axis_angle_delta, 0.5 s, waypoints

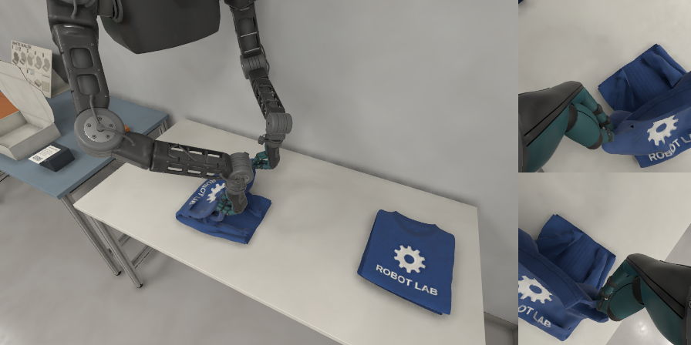R 337 -100 990, -73 -27 -63, 59 23 -77, 0, tips 17 42 123, 22 52 126, 3 46 125, -12 46 122. L 274 108 998, -72 -27 -64, -60 -22 77, 0, tips 16 -37 125, 22 -49 125, 4 -47 125, -13 -47 122. Base. Camera 897 -450 1745, -53 49 -69, 68 73 0

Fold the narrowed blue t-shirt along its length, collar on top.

right position: 2.8 0.7 -2.9; rotation: -0.31 0.94 0.12 2.8; thumb: 0.4 3.1 -1.8; index: -0.4 -2.6 -1.3; middle: 0.2 -1.1 -0.7; ring: 0.0 0.0 0.0
left position: 2.8 1.2 -2.9; rotation: -0.36 0.93 -0.02 2.7; thumb: 0.3 -3.8 -2.0; index: -0.4 2.4 -1.2; middle: 0.1 1.1 -0.6; ring: 0.0 0.0 0.0
base: 0.0 0.0 0.0
